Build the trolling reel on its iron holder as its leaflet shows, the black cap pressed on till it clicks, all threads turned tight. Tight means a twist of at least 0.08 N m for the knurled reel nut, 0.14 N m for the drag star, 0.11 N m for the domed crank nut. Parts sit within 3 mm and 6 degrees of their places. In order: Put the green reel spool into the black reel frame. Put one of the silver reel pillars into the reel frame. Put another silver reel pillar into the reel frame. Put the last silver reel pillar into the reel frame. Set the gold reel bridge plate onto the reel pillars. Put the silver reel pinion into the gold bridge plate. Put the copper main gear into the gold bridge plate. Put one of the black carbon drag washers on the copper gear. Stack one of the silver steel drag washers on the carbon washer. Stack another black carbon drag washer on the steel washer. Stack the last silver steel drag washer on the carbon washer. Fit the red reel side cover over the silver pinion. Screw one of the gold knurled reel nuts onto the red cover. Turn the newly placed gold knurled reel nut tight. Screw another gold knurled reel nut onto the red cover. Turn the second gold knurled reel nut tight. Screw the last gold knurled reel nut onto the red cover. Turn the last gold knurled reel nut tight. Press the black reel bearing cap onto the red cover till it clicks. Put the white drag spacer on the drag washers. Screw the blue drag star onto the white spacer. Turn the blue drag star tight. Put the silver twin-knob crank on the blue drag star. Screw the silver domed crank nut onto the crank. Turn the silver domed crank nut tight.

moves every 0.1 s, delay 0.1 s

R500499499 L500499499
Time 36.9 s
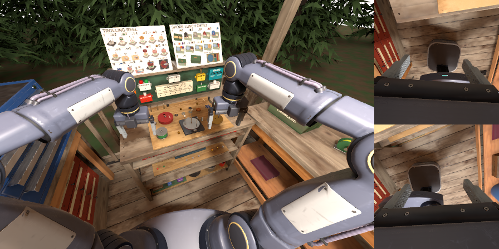C545 R536594338500600500599500513110e572539269 L449603335500600500599500513110e424538260

R500497499 L500497499
R500490499e500491500 L500490499e500491500
R500481499e500482500 L500481499e500482500
R500476498e500477500 L500476498e500477500
R500476498e500478501 L500476498e500478500
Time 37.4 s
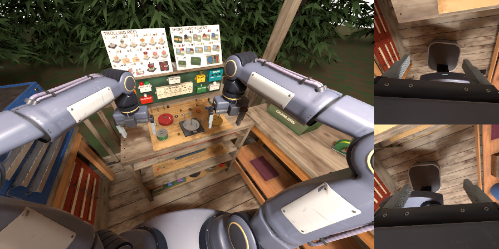C545 R536593338500600500599500513110e572541269 L449602335500600500599500513110e424540260

R500478499e500479501 L500478499e500479501
R500485500e500481501 L500484499e500481501
R500494499 L500494499
hold
hold
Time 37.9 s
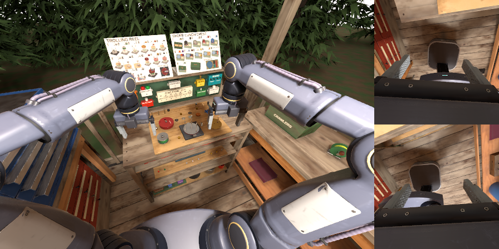C545 R536594338500600500599500513110e572539269 L449603335500600500599500513110e424538260

hold
hold
B501499500
L500499499 B505495502
B512489506
B520481510
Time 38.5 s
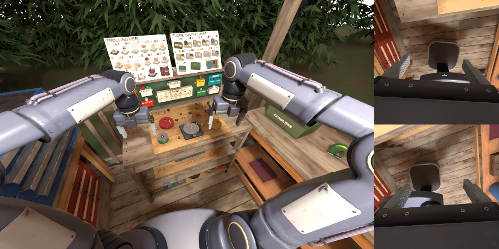C545 R536593339500600500599500513110e573539271 L449603335500600500599500513110e425539262

B528474513
B535468516
B540463519
B545459521
B549455523
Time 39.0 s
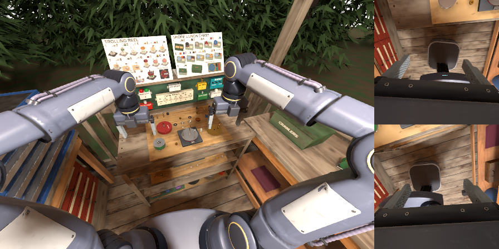C545 R536593339500600500599500513110e574539273 L449603335500600500599500513110e426539263

B550454523
B552452524
B551453524
B549455523
B547457522
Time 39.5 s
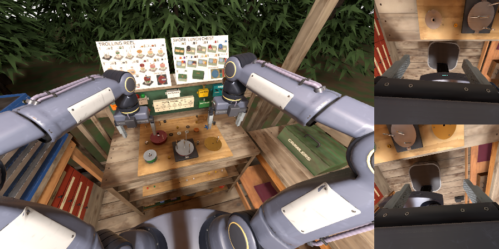C545 R536594338500600500599500513110e573539272 L449603335500600500599500513110e426539263

B543461520
B537466517
B530472514
B523478511
B515485507
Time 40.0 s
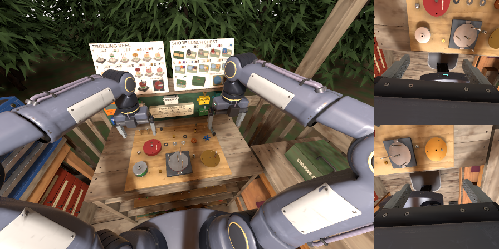C545 R536594338500600500599500513110e572539269 L449603334500600500599500513110e424538260

B507493503
hold
hold
hold
hold
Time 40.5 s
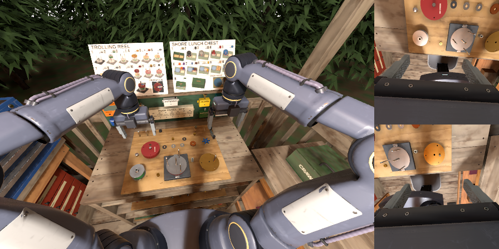C545 R536593338500600500599500513110e572539269 L449603334500600500599500513110e424539261

hold
R500499499
hold
hold
R502512501500500500460 L495512497500501500460
R505526503500500500460 L490526495500503500460
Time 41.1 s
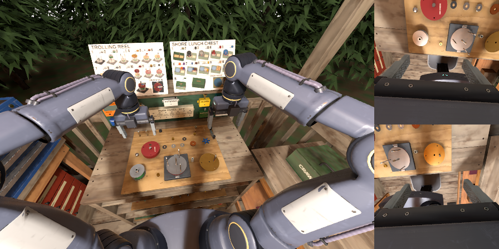C545 R536594339500600500599500513110e572539269 L449603335500600500599500513110e424539261

R507536504500500500460 L485536494500504500460
R508540505501500500460 L483541493501504500500
R509543505501500500460 L482543492501504500460
R509544505500500500461 L483543492500504500460
R509544505 L483544492500504500461
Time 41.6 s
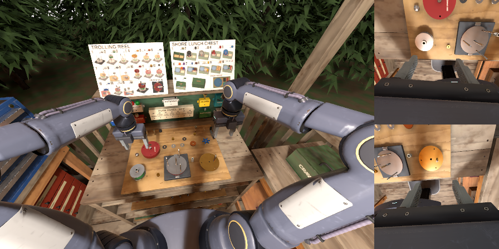C545 R540614341500600500599500513057e572540271 L441624332500600500600500506071e422539260

R508543505 L483544493500504500500
R508540505 L482543492500504500500
R507536504 L483542492501504500500
R506527503 L485541493501504500500
R503518501 L488537494500503500500
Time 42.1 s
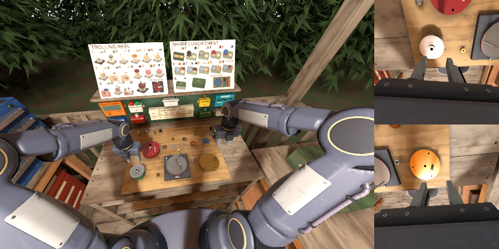C545 R545637345500600499599500513040e572542281 L431650328500600500600500497040e420542268

R501508500 L492528496500502500500
L495519497
R501499499 L498509498
hold
hold
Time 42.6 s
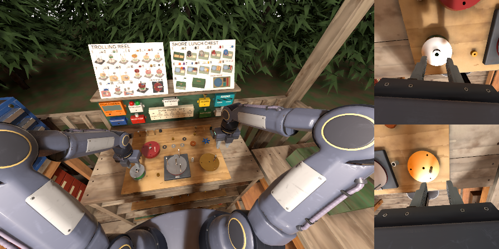C545 R545640345500600500599500513040e572543282 L429659327500600500600500496040e419544273

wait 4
R500499498
L500499499
hold
hold
L501508499
L501517499
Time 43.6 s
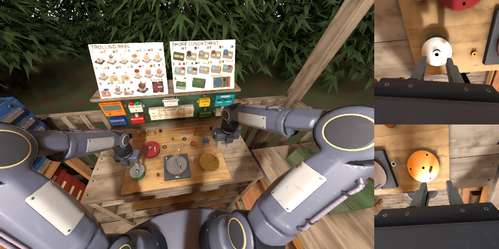C545 R545639345500600500599500513040e572543282 L429659327500600500600500496040e419544274

L500522498
L500521499
R500499499 L500516499
L500511499
L500505499
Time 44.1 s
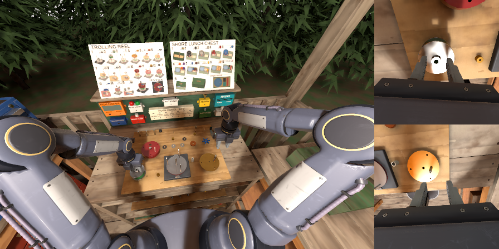C545 R545639345500600500599500513040e572543281 L429669327500600500600500496040e420548281

hold
hold
L500500499500500500460
hold
hold
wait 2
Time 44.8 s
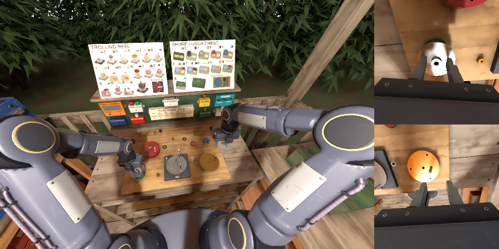C545 R545639345500600500599500513040e572543282 L429670327500600500600500496028e420548281

hold
hold
hold
L500492499
L500478499
L501462499
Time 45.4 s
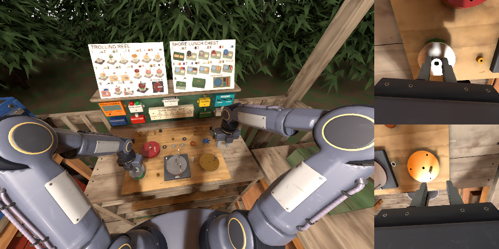C545 R545639345500600500599500513040e572543281 L429666327500600500600500496021e420546278

L502451499
L509450501500501501500
L520454503
L532462506
L541474507
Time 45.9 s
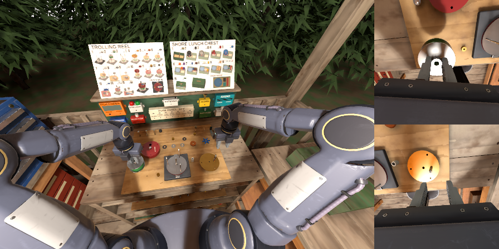C545 R545639345500600500599500513040e572543282 L437643328499600500600501495021e421541265

L548481508
L551484508
L550485508
L550485508
L551487509
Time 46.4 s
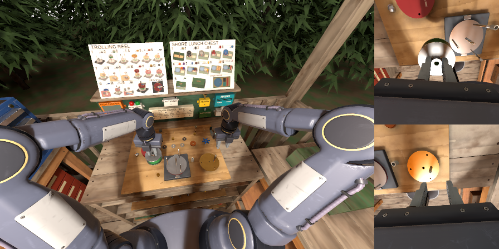C545 R545639345500600500599500513040e572543282 L462634333499600500600501495021e430541271

L550490509
L545501507
L534518505
L520527503
R499499499 L508524501
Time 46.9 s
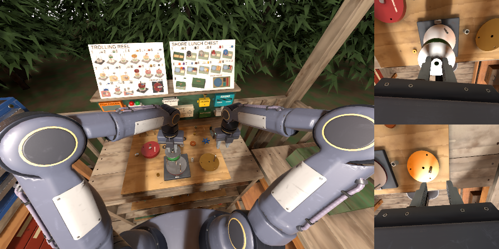C545 R545639345500600500599500513040e572543281 L482639336499600500600501495021e441544281

L501515499
hold
hold
L499499499
hold
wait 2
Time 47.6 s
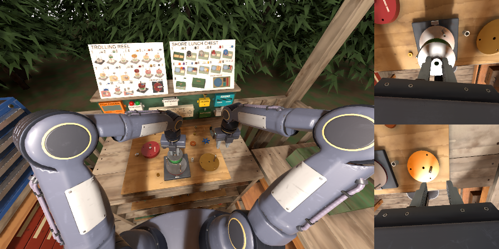C545 R545639345500600500599500513040e572543281 L483643337499600500600501495021e442545283

L499499498
hold
hold
L499499499
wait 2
L500499499
L500500500500500499500
L500501500
L500501499
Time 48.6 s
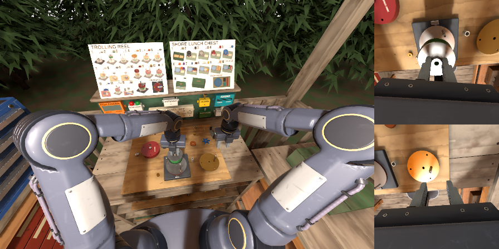C545 R545639345500600500599500513040e572543281 L483644337500600500600500495021e441545283

L500501498
L499502499
L499503499
L499503499
L500503499
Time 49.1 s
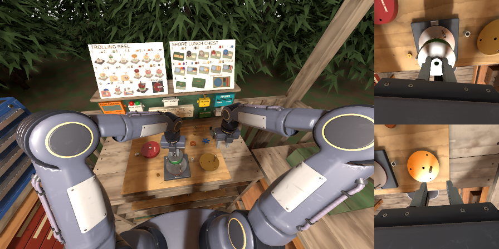C545 R545639345500600500599500513040e572543281 L483645337500600500600500495021e442545284

L500503499
L499503499
L499503499
hold
hold
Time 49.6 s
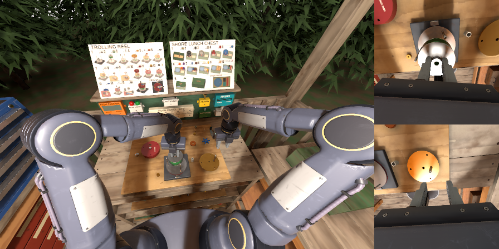C545 R545639345500600500599500513040e572543281 L483647337500600500600500495021e442546285

hold
L500509498
L500519499
L499528499
L499529499
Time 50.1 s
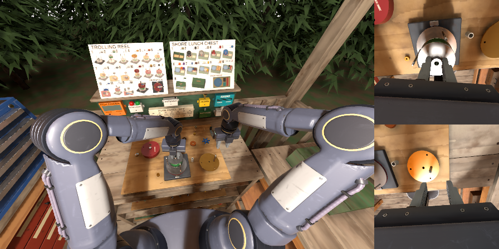C545 R545639345500600500599500513040e572543281 L483655337500600500600500495021e444548289

L499524498
L500514498
L500506499
L499501499
L499499499
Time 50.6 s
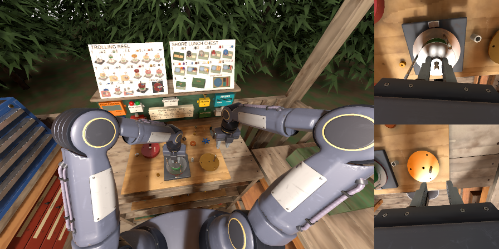C545 R545639345500600500599500513040e572543281 L483662337500600500600500495021e446550292

hold
L499500499500500500511
hold
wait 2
L500497499
L500485499
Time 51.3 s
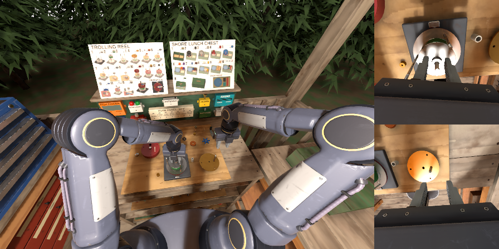C545 R545639345500600500599500513040e572543281 L483662337500600500600500495032e446550292

L499470501
L494461507501501500500
L488461515
L480473527500502500500
L474488536500503500500
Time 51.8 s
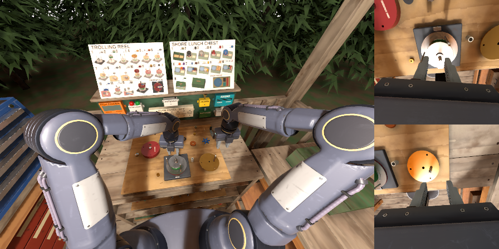C545 R545639345500600500599500513040e572543282 L478646344500600501600500493032e440547287

L471499541501503500500
L470503542501503500500
L470505540501503500500
L470505541501503500500
L471504541501504500500
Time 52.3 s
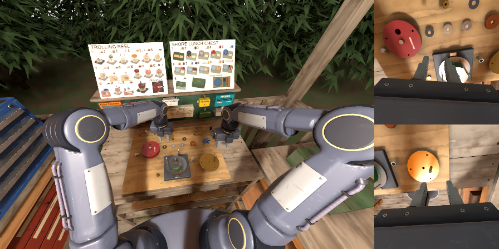C545 R545639345500600500599500513040e572543281 L463647365501600501599500488032e436556298

L471504541501504500500
L471504540501503500500
L470504541502503500500
L471504542502503500500
L472506540501503500500
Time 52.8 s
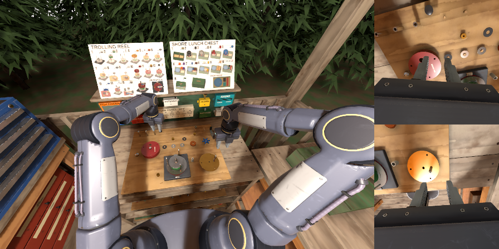C545 R545639345500600500599500513040e572543281 L448649388501600503598499481032e434571311

L474512537501503500500
L478517531
L486518519501501501500
L495516508
L498509501
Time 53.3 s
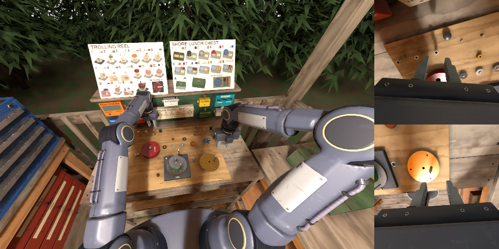C545 R545639344500600500599500513040e572543281 L439657401501600503598500478032e435591321

L499502499501500500500
hold
hold
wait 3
L501499499
hold
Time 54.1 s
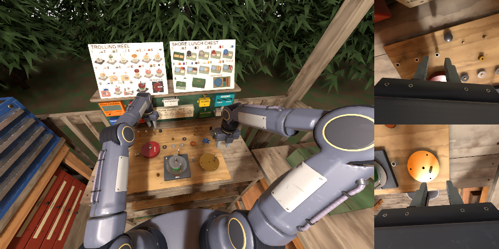C545 R545639344500600500599500513040e572543281 L439658401501600503598500478032e435591321

hold
hold
L500508498498500500495
L500517497497500501500
L499522497
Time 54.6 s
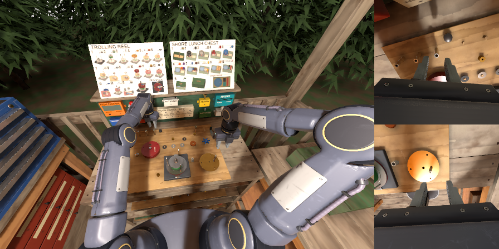C545 R545639344500600500599500513040e572543281 L439662401500600501598500478032e436594323

L499521498499500500500
L499517498
L500511499
L500505499
hold
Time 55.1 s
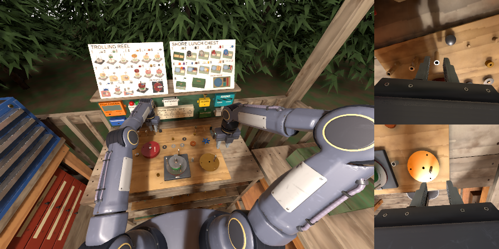C545 R545639344500600500599500513040e572543281 L439669401500600500598500478027e436598324

hold
hold
L500499498500500500473
hold
hold
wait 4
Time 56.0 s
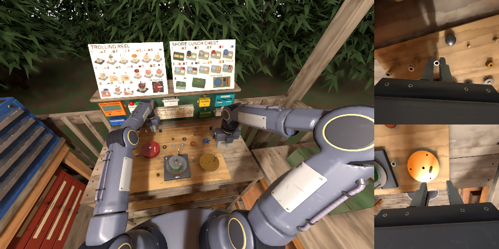C545 R545639344500600500599500513040e572543281 L439669401500600500598500478010e436598324

hold
L500491498
L500476498
L503462495
L509455489
L517458480
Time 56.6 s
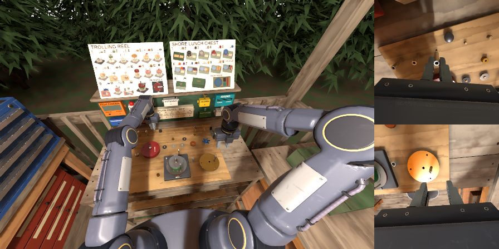C545 R545639344500600500599500513040e572543281 L440659400500600500598500478010e437590321

L525467470
L531479463
L535484460
L534487461500500500500
L534487461
